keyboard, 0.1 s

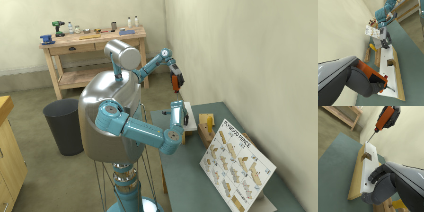R 74 923 1439, 1 100 3, 40 -3 92, 40, tips 15 19 124, 21 74 126, 4 74 126. L 62 785 1748, 2 100 -2, -62 3 78, 32, tips 28 -22 124, 16 -71 125, 4 -67 124. Base. Camera 1055, -4 47 88, 100 8 0

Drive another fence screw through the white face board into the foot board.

R> x1 L> x15
